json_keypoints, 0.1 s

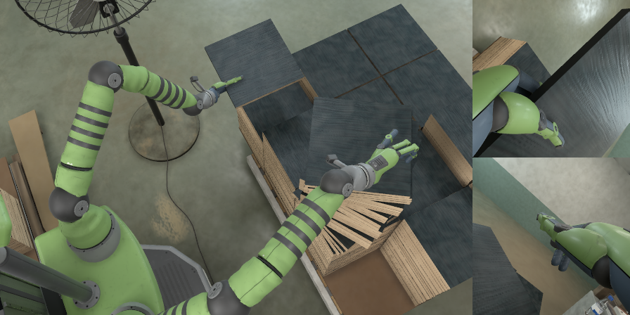R 932 -161 1221, 48 -9 -87, 88 13 46, 0, tips 73 112 91, 22 80 122, 5 84 130. L 770 522 855, 100 7 -4, 6 -46 88, 15, tips 14 -33 147, 22 -67 144, 5 -60 145. Camera 410 -478 2505, 11 39 -91, 90 -44 -8
{"right": {"points": [874.5, -150.5, 1325.7, 923.0, -162.4, 1216.1, 940.5, -159.7, 1225.4], "thumb": [73.3, 112.4, 91.3], "index": [22.5, 79.9, 121.6], "middle": [4.9, 83.6, 129.8]}, "left": {"points": [650.5, 514.1, 859.1, 771.3, 513.8, 870.2, 769.0, 530.1, 839.2], "thumb": [13.7, -33.2, 147.4], "index": [21.8, -66.6, 144.2], "middle": [5.4, -60.0, 145.0]}}

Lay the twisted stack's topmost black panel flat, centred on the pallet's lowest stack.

{"right": {"points": [874.4, -151.5, 1325.9, 922.8, -163.2, 1216.2, 940.3, -160.5, 1225.5], "thumb": [73.3, 112.4, 90.9], "index": [22.7, 79.7, 120.8], "middle": [4.9, 83.7, 129.8]}, "left": {"points": [648.5, 537.7, 781.2, 768.7, 541.0, 788.3, 767.8, 550.5, 770.8], "thumb": [9.2, -54.9, 143.4], "index": [20.5, -44.4, 137.0], "middle": [5.5, -44.3, 138.3]}}
